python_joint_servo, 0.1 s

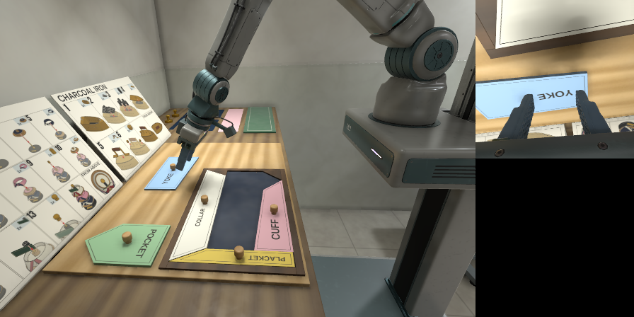R joints -10 47 -1 104 -48 7 61, 657 73 77, 43 -4 -90, 9 100 0, 50. Torso joints 585. Base. Camera 443 680 369, 9 -90 -42, -100 -9 -3
arm.servo_j([-0.176, 0.822, -0.020, 1.808, -0.832, 0.123, 1.063])
arm.gripper.move(0.050)
torso.move(0.585)
base.move(0.000, 0.000, 0.000)

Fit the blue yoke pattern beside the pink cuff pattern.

arm.servo_j([0.127, 0.875, 0.224, 1.729, -0.774, 0.146, 0.607])
